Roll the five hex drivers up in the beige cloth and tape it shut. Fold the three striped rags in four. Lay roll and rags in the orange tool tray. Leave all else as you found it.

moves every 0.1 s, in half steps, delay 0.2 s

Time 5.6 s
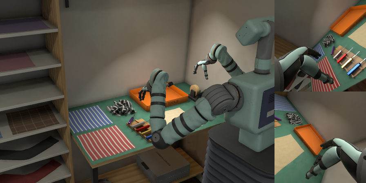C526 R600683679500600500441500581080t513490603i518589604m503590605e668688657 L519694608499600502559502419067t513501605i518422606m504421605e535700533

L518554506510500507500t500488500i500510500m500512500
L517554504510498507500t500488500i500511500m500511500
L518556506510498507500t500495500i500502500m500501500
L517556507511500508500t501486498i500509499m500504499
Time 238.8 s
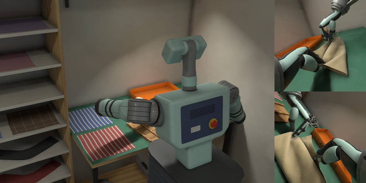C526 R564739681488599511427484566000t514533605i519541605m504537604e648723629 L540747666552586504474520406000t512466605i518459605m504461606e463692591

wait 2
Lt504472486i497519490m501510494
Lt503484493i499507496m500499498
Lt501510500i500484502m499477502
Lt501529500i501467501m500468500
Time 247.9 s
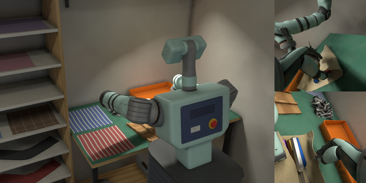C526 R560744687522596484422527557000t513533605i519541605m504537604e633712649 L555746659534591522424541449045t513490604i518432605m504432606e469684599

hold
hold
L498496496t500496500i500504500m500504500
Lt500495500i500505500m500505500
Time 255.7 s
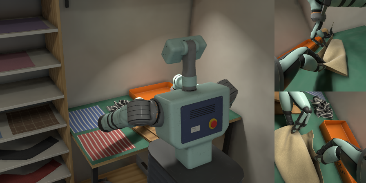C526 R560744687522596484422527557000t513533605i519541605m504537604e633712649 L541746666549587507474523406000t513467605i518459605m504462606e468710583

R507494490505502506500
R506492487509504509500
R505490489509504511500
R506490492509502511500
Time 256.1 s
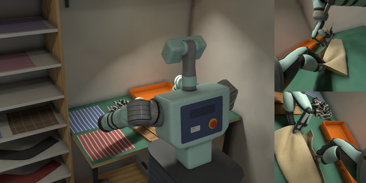C526 R561743685517598488422521559000t513533605i519541605m504537604e636714647 L541746666549587507474523406000t513467605i518459605m504462606e468710583

R506488492509504511500
R506488492509504511500e513516478
R504486491509504511500
R504486491509504511500
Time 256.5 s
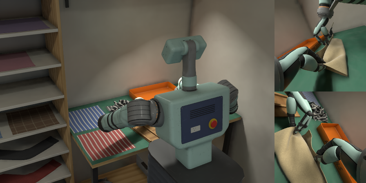C526 R562742684509599494422511562000t514533605i519541605m504537604e640716644 L541746666549587507474523406000t513467605i518459605m504462606e468710583

R504488491509504511500
R505492489509504511500
R506492487509504511500
R506492487510504510500
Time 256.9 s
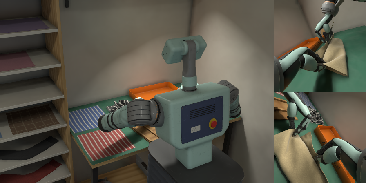C526 R563740683499600501424498565000t514533605i519541605m504537604e644719637 L541746666549587507473523406000t513467605i518459605m504462606e468710583

R506492487509504509500
R506494487509504509500
R506494487510504510500
R506496487509504509500
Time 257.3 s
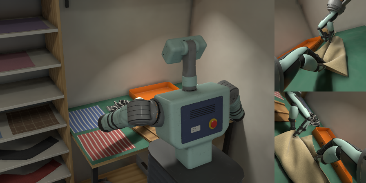C526 R564739680491599508427488567000t514533605i519541605m504537604e648722631 L541746666549587507474523406000t513467605i518459605m504462606e468710583

R506498487507504507500
R506498487507504507500
R506500487509504509500
R506500487507502507500
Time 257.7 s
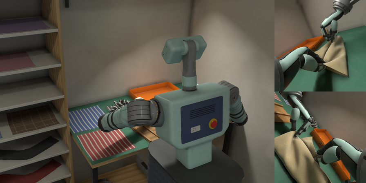C526 R565739678485598514430479568000t514533605i519541605m504537604e650725624 L541746666549587507474523406000t513467605i518459605m504462606e468710583

R506500487507502507500
R506502487507504507500
R506502487507504505500
R505502489507504505500
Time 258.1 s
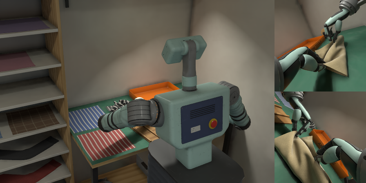C526 R567740676480596520433471568000t513533605i519541605m504536604e652727617 L541746666549587507474523406000t513467605i518459605m504462606e468710583

R504504491505502506500
R505504489507502505500
R504504488507502505500
R503504490504502505500
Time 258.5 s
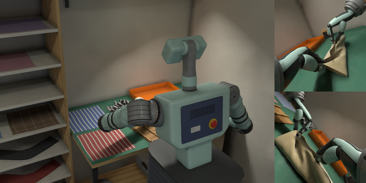C526 R568741675477594524435467568000t513533605i519541605m504536604e653728613 L541746666549587507474523406000t513467605i518459605m504462606e468710583

R504504491505502503500
R504504491505502503500
R501502491503502502500
R502500494503502502500
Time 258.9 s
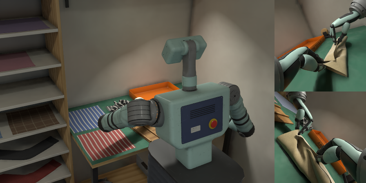C526 R569742673474592529438461568000t513533605i519541605m504536604e654730606 L541746666549587507474523406000t513467605i518459605m504462606e468710583

hold
hold
hold
hold
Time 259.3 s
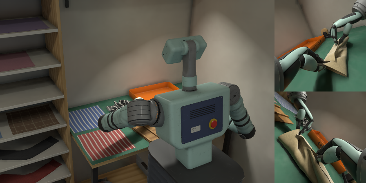C526 R569743673474592530439460568000t513533605i519541605m504536604e654730604 L541746666549587507474523406000t513467605i518459605m504462606e468710583

Lt503472486i497517491m500508494
Lt502484492i499507496m499500497
Lt500501498i499492501m499490500
Lt500510500i500487501m500484501
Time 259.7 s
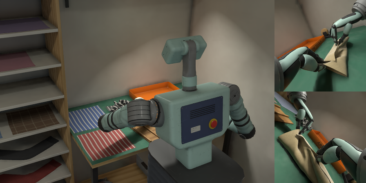C526 R569743673474592530439460568000t513533605i519541605m504536604e654730604 L541746666549587507474523406000t513467605i519458605m504461605e468710583

Lt500512500i499485500m500485500
Li499491499m500490500
Lt500504500i499497499m500496500
Lm500499500
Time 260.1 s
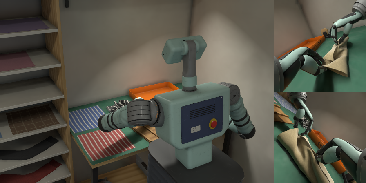C526 R569743673474592530439460568000t513533605i519541605m504536604e654730604 L540746666549587507474523406019t513476604i518444605m503445605e468710583

hold
L498496496
hold
L496496495
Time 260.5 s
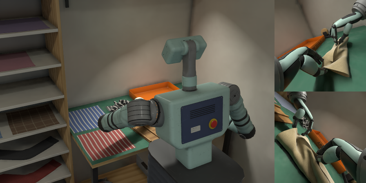C526 R569743673474592530439460568000t513533605i519541605m504536604e654730604 L540746666549587507474523406021t513477604i517444605m503444605e468710583

L495496494
L495496494
L495494494
L495494494502502501500
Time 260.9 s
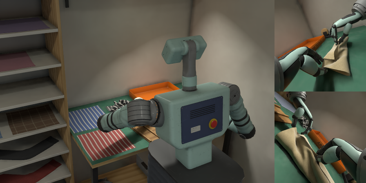C526 R569743673474592530439460568000t513533605i519541605m504536604e654730604 L539746665549587507474523406021t513477604i517444605m503444605e467710582

L495492494503504502500
L496488492505508506500
L496484492508512513500
L497482490510514514500
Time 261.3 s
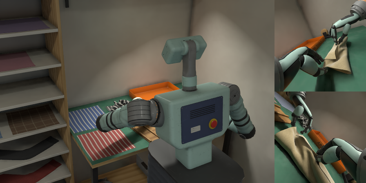C526 R569743673474592530439460568000t513533605i519541605m504536604e654730604 L538745664547588508470524408021t513477604i517444605m503444605e465708582

L497480490511516515500
L502478494513520516500
L507480497512522514500
L513484502510522510500
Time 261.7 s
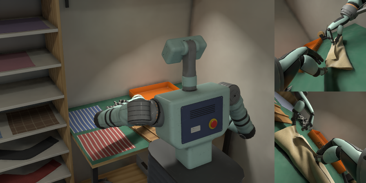C526 R569743673474592530439460568000t513533605i519541605m504536604e654730604 L538742663538592510458527413021t513477604i517444605m503444605e463705583

L519484504511524508500
L521484505511524508500
L521486505511524508500
L521486505511526508500
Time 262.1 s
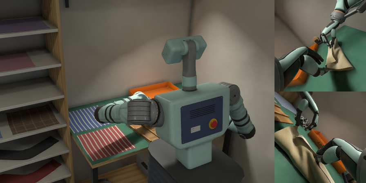C526 R569743673474592530439460568000t513533605i519541605m504536604e654730604 L541738664532594512439530427021t513477604i517444605m503444605e464699588

L521486505513526506500
L521486505512524504500
L521486505512522504500
L521490505510518503500
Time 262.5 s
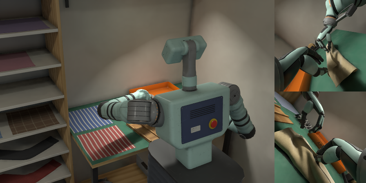C526 R569743673474592530439460568000t513533605i519541605m504536604e654730604 L546736666530594515425533443021t513477604i517444605m503444605e468696592

L518496506506514502500
L518500506
L517502504502502501500
L517504504
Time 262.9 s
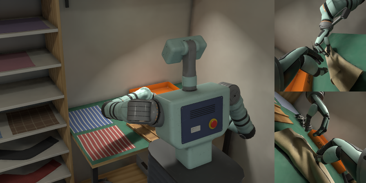C526 R569743673474592530439460568000t513533605i519541605m504536604e654730604 L550736668530594516419534453021t513477604i517444605m503444605e472697595

L512506504
L509506501
L504506501
L501506498
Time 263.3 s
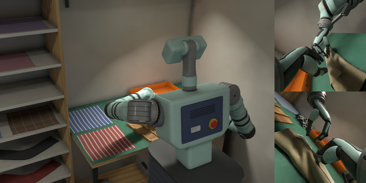C526 R569743673474592530439460568000t513533605i519541605m504536604e654730604 L553738669530594516418534453021t513477604i517444605m503444605e475698596

L500504497
L500504497
L500504497
L500502497
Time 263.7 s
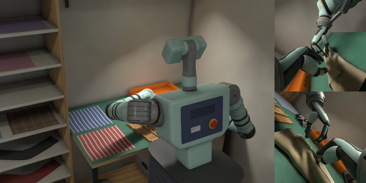C526 R569743673474592530439460568000t513533605i519541605m504536604e654730604 L554740670530594517419534453021t513477604i517444605m503444605e476700596

L500500497
hold
hold
hold
hold
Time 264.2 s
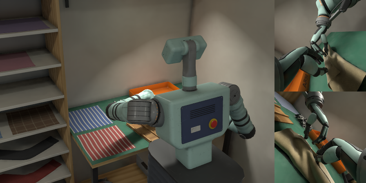C526 R569743673474592530439460568000t513533605i519541605m504536604e654730604 L554740670530594517419534453021t513477604i517444605m503444605e477700596

hold
L500498497
hold
L498500499
L498500499
hold
L500498497
hold
